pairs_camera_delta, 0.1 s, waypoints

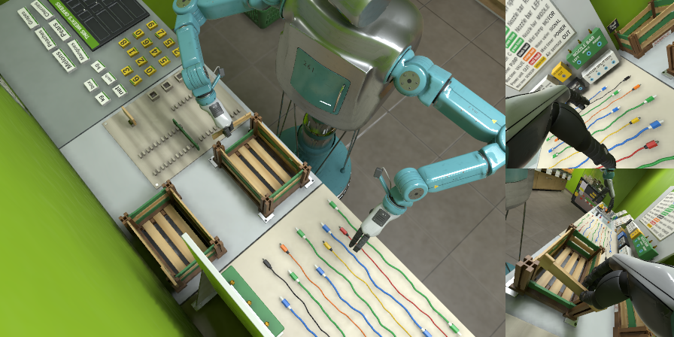R -93 -134 1464, 4 34 94, 54 78 -31, 1, tips 15 39 124, 24 55 125, 7 55 125. L 329 182 1286, 0 38 92, 63 -71 30, 96, tips 15 12 123, 21 -106 124, 4 -106 125. Base. Camera 1476, 0 -38 -92

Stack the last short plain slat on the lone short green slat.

R: position x=+21 y=+7 z=+3 rotation rx=-0.2 ry=-2.4 rz=-7.4 grip=-1 thumb thumb_x=+2 thumb_y=+15 thumb_z=-6 index index_x=-2 index_y=-8 index_z=-3 middle middle_x=-1 middle_y=-6 middle_z=-3 | L: position x=+0 y=+0 z=+0 | base forward=+0 left=+0 turn_left=+0.0
